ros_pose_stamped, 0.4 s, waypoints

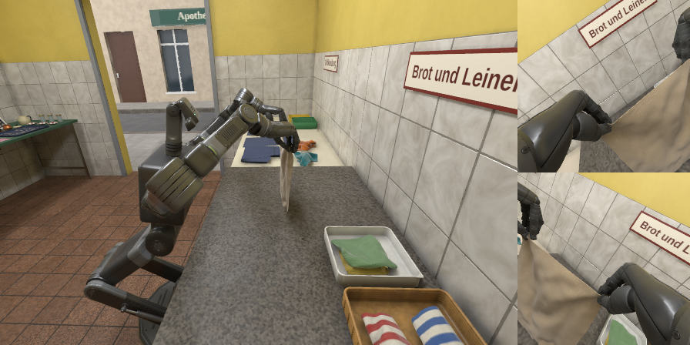R 508 -116 312, 36 28 -89, 86 27 43, 0, tips 13 42 124, 21 49 125, 5 49 126, -13 47 122, -28 49 109. L 507 123 313, 39 -21 -90, -88 20 -43, 0, tips 15 -39 125, 21 -50 126, 6 -48 126, -13 -47 122, -28 -49 109. Base. Camera 382 -972 604, 1 91 -41, 100 -3 -3
right_pose: {position: {x: 0.5076, y: -0.1157, z: 0.3123}, orientation: {x: 0.559, y: 0.795, z: 0.224, w: 0.069}}
right_gripper: {position: 0.0000}
right_thumb: {thumb_x: 0.0134, thumb_y: 0.0420, thumb_z: 0.1241}
right_index: {index_x: 0.0214, index_y: 0.0486, index_z: 0.1251}
right_middle: {middle_x: 0.0053, middle_y: 0.0492, middle_z: 0.1262}
right_ring: {ring_x: -0.0125, ring_y: 0.0471, ring_z: 0.1218}
right_little: {little_x: -0.0278, little_y: 0.0490, little_z: 0.1092}
left_pose: {position: {x: 0.5073, y: 0.1229, z: 0.3132}, orientation: {x: -0.598, y: 0.769, z: -0.207, w: 0.092}}
left_gripper: {position: 0.0000}
left_thumb: {thumb_x: 0.0147, thumb_y: -0.0395, thumb_z: 0.1252}
left_index: {index_x: 0.0213, index_y: -0.0503, index_z: 0.1257}
left_middle: {middle_x: 0.0059, middle_y: -0.0483, middle_z: 0.1257}
left_ring: {ring_x: -0.0125, ring_y: -0.0473, ring_z: 0.1218}
left_little: {little_x: -0.0276, little_y: -0.0487, little_z: 0.1093}
base: {forward: 0.0000, left: 0.0000, turn_left: 0.000}

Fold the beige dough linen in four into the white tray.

right_pose: {position: {x: 0.5123, y: -0.1150, z: 0.2902}, orientation: {x: 0.560, y: 0.806, z: 0.188, w: 0.043}}
right_thumb: {thumb_x: 0.0198, thumb_y: 0.0762, thumb_z: 0.1057}
right_index: {index_x: 0.0186, index_y: 0.0289, index_z: 0.1157}
right_middle: {middle_x: 0.0047, middle_y: 0.0368, middle_z: 0.1196}
right_ring: {ring_x: -0.0125, ring_y: 0.0474, ring_z: 0.1218}
right_little: {little_x: -0.0275, little_y: 0.0501, little_z: 0.1091}
left_pose: {position: {x: 0.5116, y: 0.1225, z: 0.2905}, orientation: {x: -0.601, y: 0.778, z: -0.172, w: 0.064}}
left_thumb: {thumb_x: 0.0200, thumb_y: -0.0773, thumb_z: 0.1056}
left_index: {index_x: 0.0188, index_y: -0.0291, index_z: 0.1154}
left_middle: {middle_x: 0.0049, middle_y: -0.0373, middle_z: 0.1195}
left_ring: {ring_x: -0.0125, ring_y: -0.0478, ring_z: 0.1218}
left_little: {little_x: -0.0274, little_y: -0.0494, little_z: 0.1093}
base: {forward: 0.0001, left: 0.0001, turn_left: 0.000}
